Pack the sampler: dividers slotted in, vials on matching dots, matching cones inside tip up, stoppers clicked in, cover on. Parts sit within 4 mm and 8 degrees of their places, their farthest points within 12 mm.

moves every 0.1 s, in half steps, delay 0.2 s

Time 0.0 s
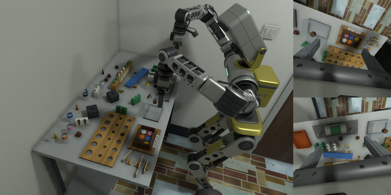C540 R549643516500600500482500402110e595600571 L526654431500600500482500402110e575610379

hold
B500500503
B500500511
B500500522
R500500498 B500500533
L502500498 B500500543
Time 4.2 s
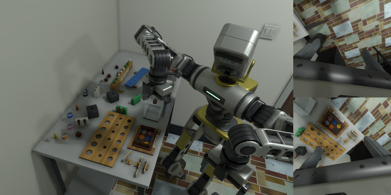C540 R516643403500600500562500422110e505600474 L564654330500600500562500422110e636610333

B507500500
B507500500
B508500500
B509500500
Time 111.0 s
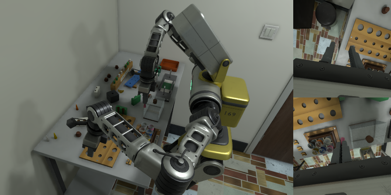C540 R510673442500600500528500596003e528593507 L459670369480598504521500598037e524622319

R520538450
R511542478
R503534493
R500520500
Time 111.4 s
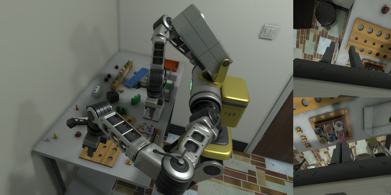C540 R517678425500600500528500596003e525594490 L459670369480598504521500598037e524622319

hold
hold
hold
R498510502496500503500
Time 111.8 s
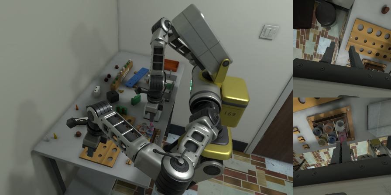C540 R517683424500600500528500596003e524596489 L459670369480598504521500598037e524622319

R500522502492500503500
R500530502
R500532500
R500530498
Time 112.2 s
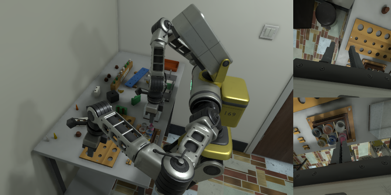C540 R517686424499600496528504596003e524596489 L459670369480598504521500598037e524622319

R500526500
R500516502
hold
hold
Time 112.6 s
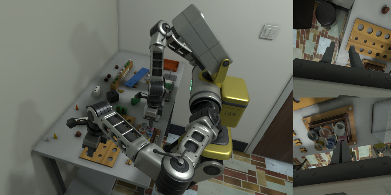C540 R517692424499600496528504596003e522599488 L459670369480598504521500598037e524622319

hold
R500498500500500500529
hold
hold
hold
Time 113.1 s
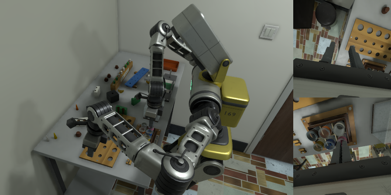C540 R517692424499600496528504596018e522599488 L459670369480598504521500598037e524622319

hold
hold
hold
R497482517504500499500 L475510518501498506500
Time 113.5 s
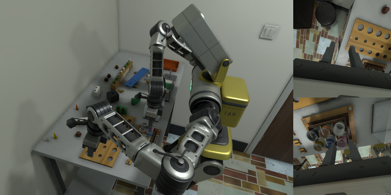C540 R517692424499600496528504596032e522599488 L459670369480598504521500598037e524622319

R492466540508498501500 L445520537504496510500
R487468569507498503500 L423526551502494514500
R485478592 L410530559503492518500e440480554
R483482606503498504500 L402534567504490522500e436484565
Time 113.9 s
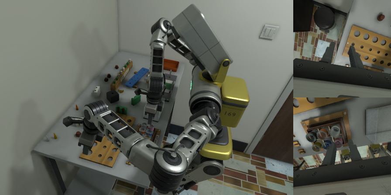C540 R516687430498600500527501596032e524597491 L451673374475597505519500598037e520621322

R482484614503498506500 L396536570504490522500
R483484616503498506500e549488601 L396536568504490522500
R480482615501498506500e555494598 L396536568504490524500
R480484615503498506500 L400534567502490522500
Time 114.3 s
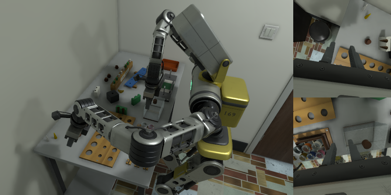C540 R513683454495600501526500597032e530594511 L430681388461592505512500599037e506618336

R481484617503498506500 L405532564501492520500
R481484617503498506500 L420528556501492518500
R482484614e571536588 L434522543501494516500
R482482614503500506500e569558586 L452516530502496512500
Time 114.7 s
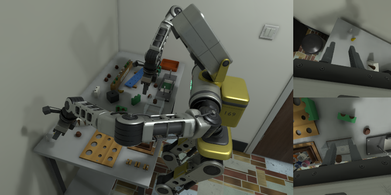C540 R508680479490600502524501597032e543594533 L409689402448585503505500600037e494623355

R480482615503498506500e570568580 L469514519501496508500
R481484617503498506500e569566564 L483506509
R479484617503498506500e567562552
R480484615503500506500 L500500500500500502500
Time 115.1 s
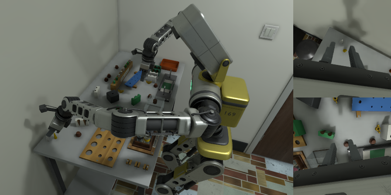C540 R504676504487599503523500597032e559606552 L400692408442581501502500600037e489629367

R480484615503500506500
R481484606503498506500
R483486594503498506500 L500498498
R486488577
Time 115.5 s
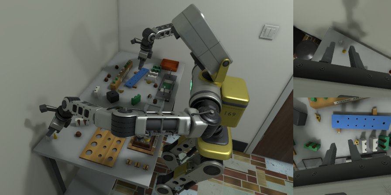C540 R500673529482598504522500597032e572617561 L400692409441581501502500600037e489629368

R490490560500500502500
R493494534500500502500
R498498511
hold
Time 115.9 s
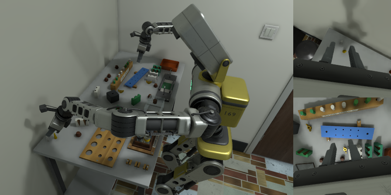C540 R498670545480598504522501598032e578622563 L400692408441581501502500600037e489629368

hold
R500500500
L496502501500500500479
L478508502
L462518502
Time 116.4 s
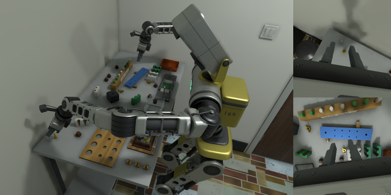C540 R498670545480598504521500598032e578622563 L400692408441581501502500600032e489629368

L466528502
L478534500
L488530500
L496524501
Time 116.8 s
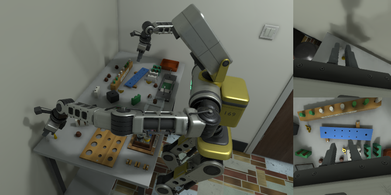C540 R498670545480598504522500598032e578622563 L393697409442581501502500600016e488635374

L500512500
hold
hold
hold
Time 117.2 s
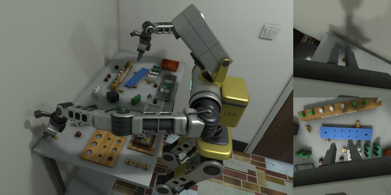C540 R498670545480598504522500598032e578622563 L392701409441581501502500600016e487639377

L500500500500500500497
hold
L500500500500500500497
hold
L500500500500500500497
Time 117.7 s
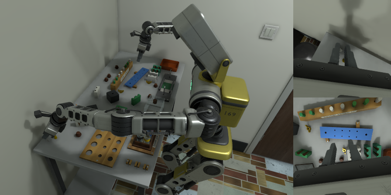C540 R498670545480598504522500598032e578622563 L392701409441581501502500600011e487639377

hold
L500500500500500500497
hold
hold
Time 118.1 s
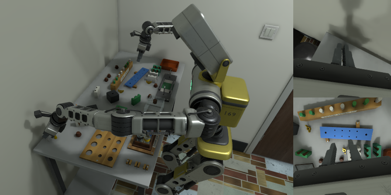C540 R498670545480598504522500598032e578622563 L392701409441581501502500600003e487639377

hold
hold
L500500500500500500509
hold
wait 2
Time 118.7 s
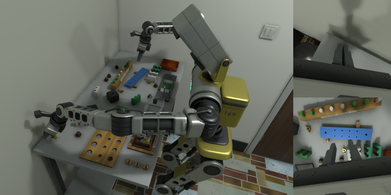C540 R498670545480598504522500598032e578622563 L392701409441581501502500600003e487639377

hold
L502476502500498500500
L509450503500494500500
L529434503500488500500
L554434507500484500500
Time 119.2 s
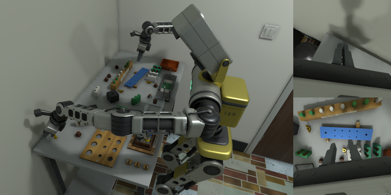C540 R498670545480598504522500598032e578622563 L393697409441581501501500600004e488638376

L579444511500482498500
L602460514500480498500e520428464
L612476516500478498500
L616488517500478498500
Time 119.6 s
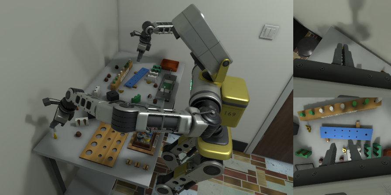C540 R498670545480598504522500598032e578622563 L406684411441581494489500599004e490624369

L618494517500478498500
L618496517500478498500
L619496519500478498500e512466510
L619496519500478498500
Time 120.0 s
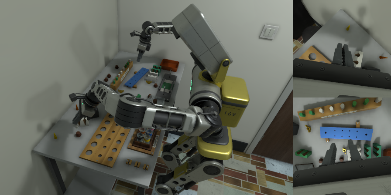C540 R498670545480598504522500598032e578622563 L431681414443581485473500596004e494613363

L619496519498478498500
L619496519500478498500
L619494519500478498500e505476540
L621494519500478498500e506472550
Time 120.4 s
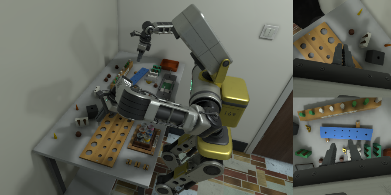C540 R498670545480598504522500598032e578622563 L457680418446581475458500591004e496606366

L621496519500478498500
L619496519500478498500
L612496518500478498500
L604498517500480498500
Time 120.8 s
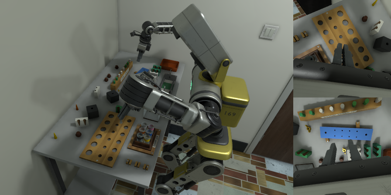C540 R498670545480598504522500598032e578622563 L482679422451581467444499583004e498601376

L590504516500484498500
L571510511500488498500
L546518507500490498500
L523524504500494498500
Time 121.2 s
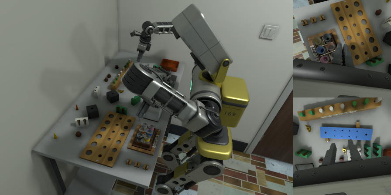C540 R498670545480598504522500598032e578622563 L503678425455581461434499575004e499599389

L509516503
hold
hold
L500510500
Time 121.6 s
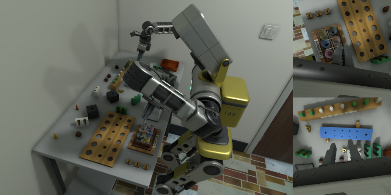C540 R498670545480598504522500598032e578622563 L508682426457581459431500572004e499601395

L500522502
L500530502e504502522
L500532502e524476533
L500528500e537460539
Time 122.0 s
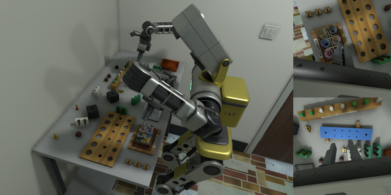C540 R498670545480598504522500598032e578622563 L508685426458581459431500572004e498602396

L500522500500498500500e536464537
L500512500e522480521
L500504500e509494507
hold
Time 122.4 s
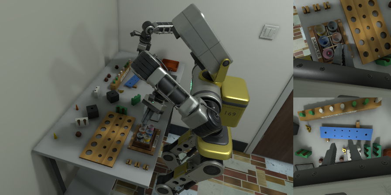C540 R498670545480598504522500598032e578622563 L508691426458581459431500572004e504596404

hold
L500500500500500500528
hold
hold
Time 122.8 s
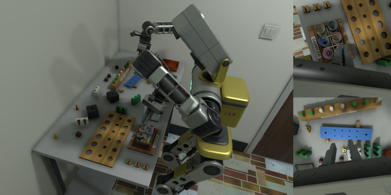C540 R498670545480598504522500598032e578622563 L508691426458581459431500572004e506595405

hold
hold
hold
hold
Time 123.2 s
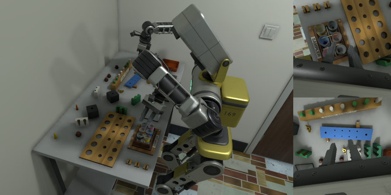C540 R498670545480598504522500598032e578622563 L508691426458581459430500572032e505595405

L477484496502510500500
L450472492504520497500
L420480485503526495500
L398496482503532493500
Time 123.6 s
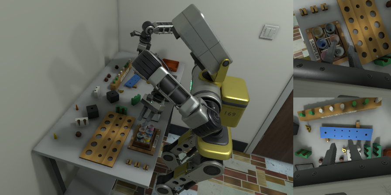C540 R498670545480598504522500598032e578622563 L504689426456581462434500575032e505594402

L381506481503536493500
L377506482503540493500e472538393
L375506480503540493500e466572380
L375508478503538493500e476578388
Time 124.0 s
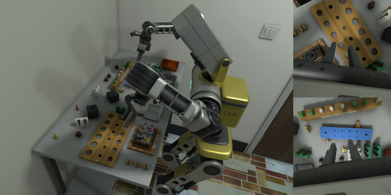C540 R498670545480598504522500598032e578622563 L481688422453585475454501589032e502594383

L375508478503538495500e487574409
L375506480503540495500e496558436
L375506478501540494500
L377506480501538494500
